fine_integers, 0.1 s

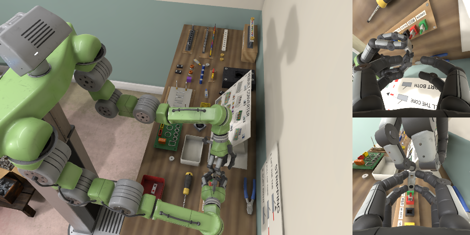R 608 17 954, 2 94 -35, 100 1 7, 10, tips 19 -11 146, 18 15 146, -18 13 146, -18 -14 146. L 637 27 988, 19 -44 -88, 56 78 -27, 32, tips 18 24 131, 18 -24 131, -18 -24 130, -18 24 131. Base. Camera 532 -526 1990, -10 62 -78, 99 17 0
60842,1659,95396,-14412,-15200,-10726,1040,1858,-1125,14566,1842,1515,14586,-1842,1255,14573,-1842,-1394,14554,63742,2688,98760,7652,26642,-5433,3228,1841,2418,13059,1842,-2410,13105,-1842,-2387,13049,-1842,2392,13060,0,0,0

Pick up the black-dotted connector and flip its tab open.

60845,1649,95387,-14408,-15191,-10727,11,1847,1183,13234,1842,-1984,12584,-1842,-2237,12475,-1842,1911,12652,63695,2664,97469,7535,26682,-5416,3221,1841,2386,13129,1842,-2355,13098,-1842,-2427,13049,-1842,2376,13064,-1,-6,-3
